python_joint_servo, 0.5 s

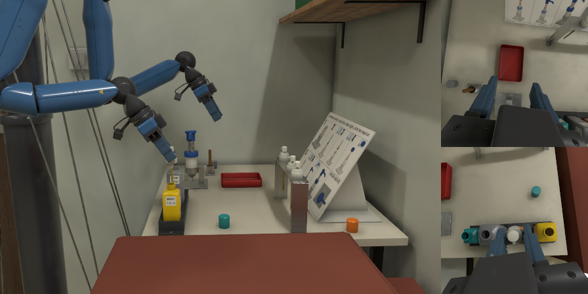R joints -23 -34 129 -10 -62 18, 337 -144 195, 55 7 -83, 12 -99 0, 30. L joints -5 -8 124 0 -85 0, 479 181 260, 50 -5 -86, -9 -100 0, 56. Torso joints 829. Base. Camera 449 -1266 466, 3 98 -22, 100 -3 -1
right.servo_j([-0.397, -0.600, 2.248, -0.172, -1.082, 0.319])
right.gripper.move(0.030)
left.servo_j([-0.084, -0.139, 2.156, 0.003, -1.490, -0.008])
left.gripper.move(0.056)
torso.move(0.829)
base.move(0.000, 0.000, 0.000)

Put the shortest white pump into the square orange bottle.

right.servo_j([-0.404, -0.585, 2.158, -0.195, -1.016, 0.350])
right.gripper.move(0.023)
